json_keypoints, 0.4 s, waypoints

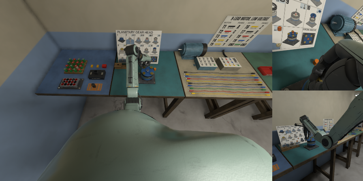R 667 -289 1004, 0 -1 -100, 29 -96 1, 3, tips 21 44 148, 29 59 147, 7 75 150, -13 48 74. Base. Camera 95 -21 1652, 48 -17 -86, -33 -94 0
{"arm": {"points": [666.4, -287.9, 1124.3, 663.3, -277.5, 1004.2, 670.2, -299.9, 1004.4], "thumb": [21.0, 44.3, 147.9], "index": [29.2, 58.9, 146.8], "middle": [7.4, 74.9, 150.4], "ring": [-13.4, 48.3, 73.9]}, "base": [0.0, 0.0, 0.000]}

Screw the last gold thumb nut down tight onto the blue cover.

{"arm": {"points": [660.9, -292.0, 1124.0, 653.1, -276.1, 1003.9, 669.4, -309.1, 1004.1], "thumb": [17.0, 37.0, 147.0], "index": [30.4, 73.6, 148.8], "middle": [7.4, 80.0, 149.0], "ring": [-13.4, 48.3, 75.7]}, "base": [-0.3, 0.0, -0.001]}
